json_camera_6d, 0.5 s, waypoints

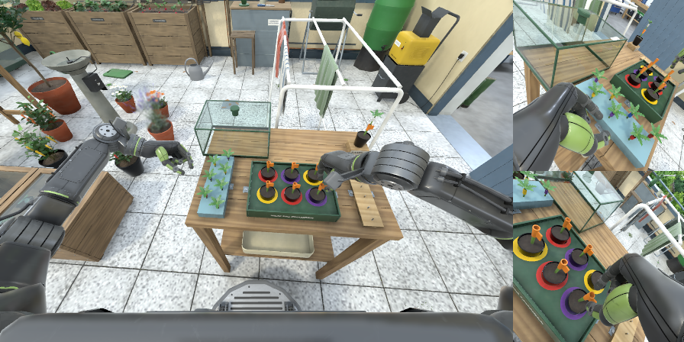R 192 32 521, 0 60 80, -28 -77 57, 10, tips 16 29 124, 15 65 126, 6 42 71, -10 40 64, -21 39 59. L -227 -9 595, 65 76 8, -57 55 -61, 10, tips 15 -29 124, 16 -64 125, 6 -43 75, -10 -40 66, -21 -39 60. Base. Head 0 52. Camera 550, 0 -62 -78
{"right": {"position": [0.192, 0.032, 0.521], "rotation": [-0.960, 0.224, -0.169, -0.280, -0.770, 0.573], "gripper": 0.010, "thumb": [0.016, 0.029, 0.124], "index": [0.015, 0.065, 0.126], "middle": [0.006, 0.042, 0.071], "ring": [-0.010, 0.040, 0.064], "little": [-0.021, 0.039, 0.059]}, "left": {"position": [-0.227, -0.009, 0.595], "rotation": [0.510, -0.350, -0.786, -0.568, 0.549, -0.613], "gripper": 0.010, "thumb": [0.015, -0.029, 0.124], "index": [0.016, -0.064, 0.125], "middle": [0.006, -0.043, 0.075], "ring": [-0.010, -0.040, 0.066], "little": [-0.021, -0.039, 0.060]}, "base": [0.000, 0.000, 0.000], "head": [-0.001, 0.899]}

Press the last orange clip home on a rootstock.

{"right": {"position": [0.196, 0.051, 0.521], "rotation": [-0.960, 0.223, -0.168, -0.279, -0.770, 0.574], "gripper": 0.010, "thumb": [0.016, 0.029, 0.124], "index": [0.016, 0.065, 0.126], "middle": [0.006, 0.043, 0.074], "ring": [-0.010, 0.040, 0.066], "little": [-0.021, 0.039, 0.059]}, "left": {"position": [-0.227, -0.009, 0.594], "rotation": [0.509, -0.350, -0.786, -0.568, 0.550, -0.613], "gripper": 0.010, "thumb": [0.015, -0.029, 0.124], "index": [0.015, -0.064, 0.125], "middle": [0.006, -0.044, 0.075], "ring": [-0.010, -0.040, 0.066], "little": [-0.021, -0.039, 0.060]}, "base": [0.000, 0.000, 0.000], "head": [0.000, 0.898]}
